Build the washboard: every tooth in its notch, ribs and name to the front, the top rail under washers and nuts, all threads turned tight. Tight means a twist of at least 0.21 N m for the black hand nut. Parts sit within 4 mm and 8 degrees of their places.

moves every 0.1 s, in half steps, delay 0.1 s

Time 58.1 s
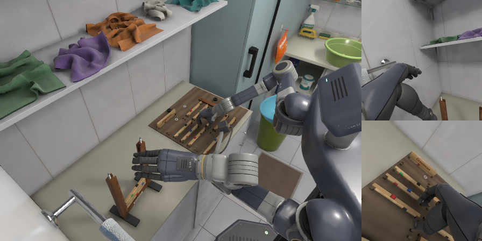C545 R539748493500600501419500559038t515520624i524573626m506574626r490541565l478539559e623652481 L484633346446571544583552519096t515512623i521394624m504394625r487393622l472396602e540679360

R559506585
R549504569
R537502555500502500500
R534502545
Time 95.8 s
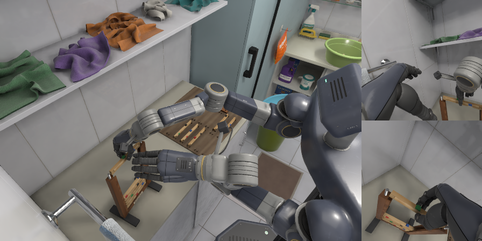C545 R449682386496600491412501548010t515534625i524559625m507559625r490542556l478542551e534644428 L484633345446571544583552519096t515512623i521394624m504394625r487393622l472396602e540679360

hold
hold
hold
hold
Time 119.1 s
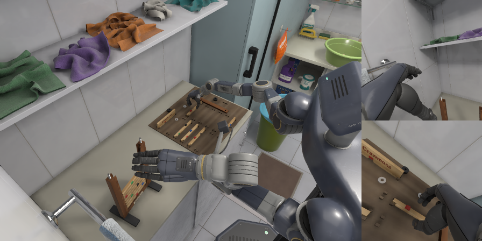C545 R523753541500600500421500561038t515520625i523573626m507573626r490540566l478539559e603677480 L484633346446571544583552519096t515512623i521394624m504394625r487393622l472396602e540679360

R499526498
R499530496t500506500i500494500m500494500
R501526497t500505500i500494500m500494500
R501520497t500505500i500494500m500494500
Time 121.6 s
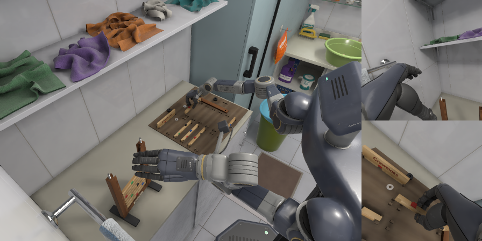C545 R519747533500600500420500560010t515533624i524558625m506558626r490541557l479541552e605672481 L484633346446571544583552519096t515512623i521394624m504394625r487393622l472396602e540679360

R468434418498498501500r499501499l500501499
R466434419496496501500e495448504
R467434421e492448503
R467434421498496501500e487454500
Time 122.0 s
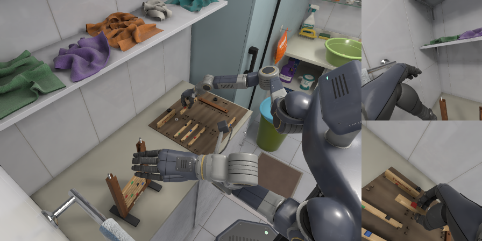C545 R511732516499600498419500558010t515533624i524558625m506558626r490542556l478542551e607660483 L484633346446571544583552519096t515512623i521394624m504394625r487393622l472396602e541679360

R466434419498496501500e487460498
R464432419499496503500e480456497
R465434417498496501500e473458495
R468434418498496501500e472458493
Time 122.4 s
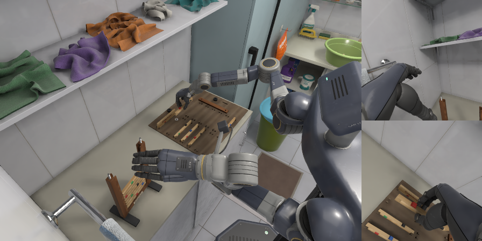C545 R504718498498600498417500556010t515533624i524558625m506558626r490542556l478542551e604649483 L484633346446571544583552519096t515512623i521394624m504394625r487393622l472396602e540679360

R466436419496496501500e469462492
R466436419e466480493
R466436419498498501500e464498496
R465438417498496501500e458512496
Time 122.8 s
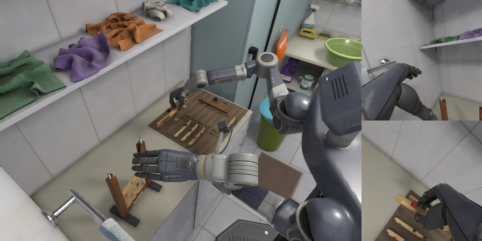C545 R496704480498600496416500554010t515533624i524558625m506558626r490542556l478542551e598641481 L484633346446571544583552519096t515512623i521394624m504394625r487393622l472396602e541679360

R465438417498496501500e451516494
R465438417498496501500e446516492
R465438417499496503500e440514488
R465438417498496501500e434512482
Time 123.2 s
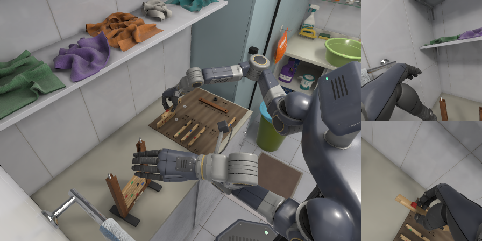C545 R488690463497600495414500552010t515533624i524558625m506558626r490542556l478542551e588644480 L484633346446571544583552519096t515512623i521394624m504394625r487393622l472396602e541679360

R465438417498496501500e429504475
R465438417e427502469
R465442415499496503500e427496463
R464446413e428484456
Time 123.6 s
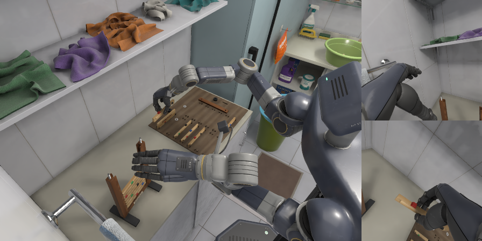C545 R479677445496600493413500550010t515533624i524558625m506558626r490542556l478542551e573645475 L484633346446571544583552519096t515512623i521394624m504394625r487393622l472396602e541679360

R461454410e430474449
R457464407500498500500e432474442
R455476406e431480434
R452484405e433484427
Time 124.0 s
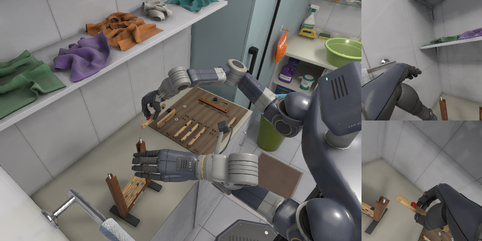C545 R471669427496600493412500548010t515533624i524558625m506558626r490542556l478542551e558640464 L484633346446571544583552519096t515512623i521394624m504394625r487393622l472396602e541679360

R452492405e435490422
R452496405e443494419
R452498403i498493497r500501500e446496411
R452498405e452498405
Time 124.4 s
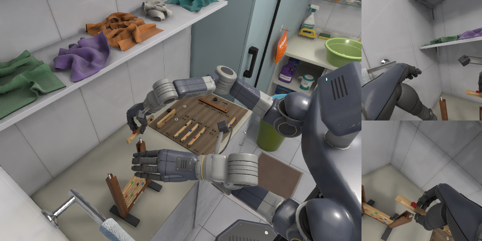C545 R460667407497600493412500548010t515533624i524558625m506558626r490542556l478542551e544637447 L484633346446571544583552519096t515512623i521394624m504394625r487393622l472396602e541679360

R454502408e460502402
R456506416e469506405
R469520439
R485528465
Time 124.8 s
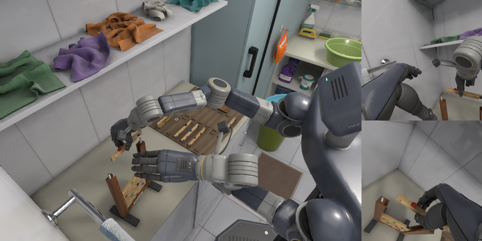C545 R449668385496600493412500548010t515533624i523558625m506558626r490543556l478542551e535637425 L484633345446571544583552519096t515512623i521394624m504394625r487393622l472396602e541679360

R496520489
hold
hold
R504498499
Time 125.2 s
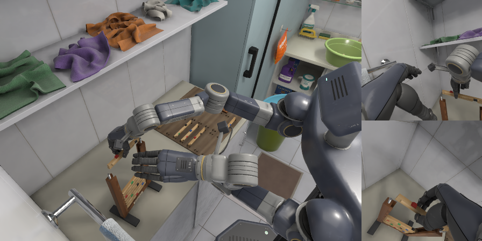C545 R447672382496600493412500548010t515533624i523558625m506558626r490543556l478542551e534639421 L484633345446571544583552519096t515512623i521394624m504394625r487393622l472396602e541679360

hold
hold
hold
hold
R504500501
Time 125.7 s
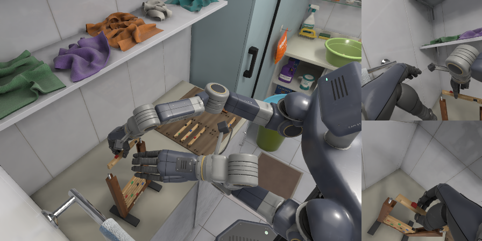C545 R447672382496600493412500548010t515533624i523558625m506558626r490543556l478542551e534639421 L484633345446571544583552519096t515512623i521394624m504394625r487393622l472396602e541679360

hold
hold
hold
R500512500502498499500
R500524500
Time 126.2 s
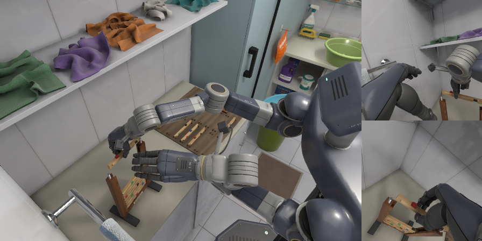C545 R447672382496600493412500548010t515533624i523558625m506558626r490543556l478542551e534639421 L484633345446571544583552519096t515512623i521394624m504394625r487393622l472396602e541679360

R502530499501498497500
R503528501
R503522501
R504516501i499494498m500494497
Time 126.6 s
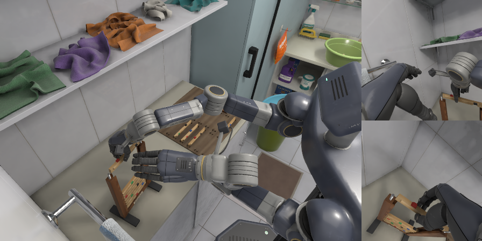C545 R447678382498600494412501547010t515533624i523558625m506558626r490543556l478542551e533642421 L484633345446571544583552519096t515512623i521394624m504394625r487393622l472396602e541679360

R504510501
R504506501
R504502501
R503500501
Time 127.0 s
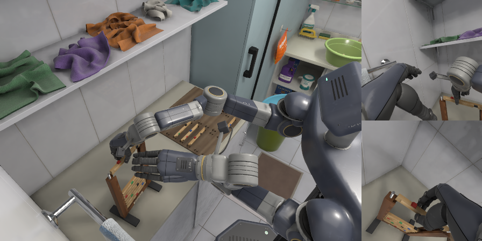C545 R447681383498600494412501547010t515533624i523558625m506558625r490543556l478542551e533644423 L484633345446571544583552519096t515512623i521394624m504394625r487393622l472396602e541679360

hold
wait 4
R504498501
hold
hold
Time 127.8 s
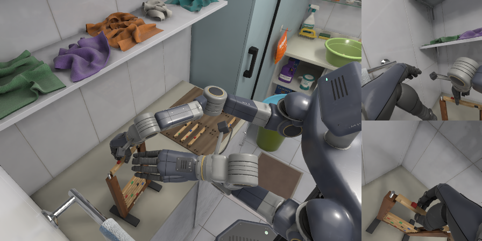C545 R447682383498600494412501547010t515533624i523558625m506558625r490543556l478542551e533644423 L484633345446571544583552519096t515512623i521394624m504394625r487393622l472396602e541679360

R502502499
R502506499504500499500
R502510499506500498500
R501512497508500497500
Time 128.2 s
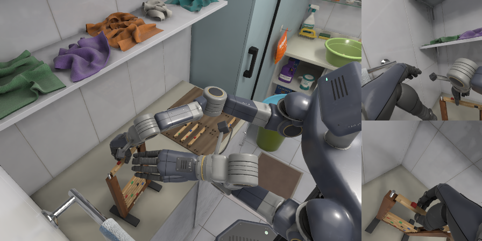C545 R447683383498600495412501547010t515533624i523558625m506558625r490543556l478542551e533644422 L484633345446571544583552519096t515512623i521394624m504394625r487393622l472396602e541679360

R503520497508500497500
R503530497507500495500e499510485
R502550499e497518492
R502568499e499532504
